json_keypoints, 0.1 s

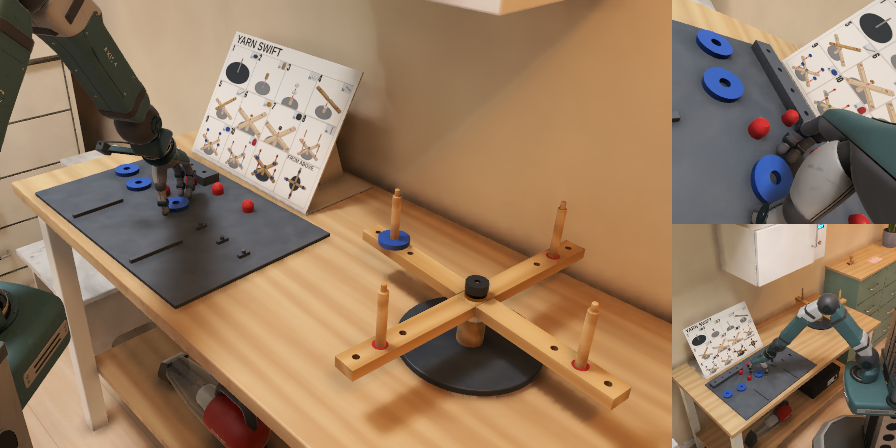R 604 -91 24, 0 0 -100, 98 -19 0, 62, tips 15 8 124, 24 85 126, 7 85 126. Base. Camera -559 -531 655, 87 9 -49, 11 -99 1
{"arm": {"points": [604.4, -91.3, 144.1, 563.7, -83.4, 24.2, 644.5, -99.2, 24.0], "thumb": [15.0, 8.0, 124.4], "index": [24.3, 85.4, 125.6], "middle": [6.6, 85.3, 125.5]}, "base": [0.0, 0.0, 0.000]}

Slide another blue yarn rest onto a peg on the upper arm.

{"arm": {"points": [604.1, -91.0, 141.9, 563.3, -83.3, 21.9, 644.5, -99.3, 21.9], "thumb": [15.7, 7.3, 124.4], "index": [24.3, 85.6, 125.6], "middle": [6.5, 86.0, 125.5]}}
